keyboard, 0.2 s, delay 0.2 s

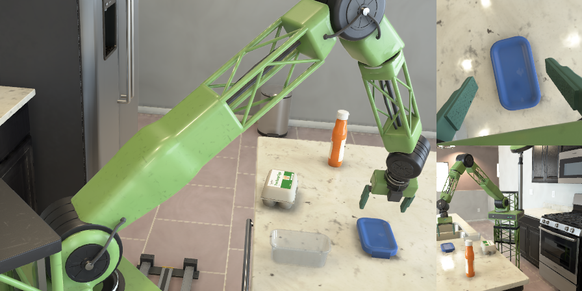R 510 787 1368, 3 88 48, 100 0 -6, 104. Base. Camera 911, 3 42 91, 100 -6 0

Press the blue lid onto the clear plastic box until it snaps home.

> d1 f16 s1
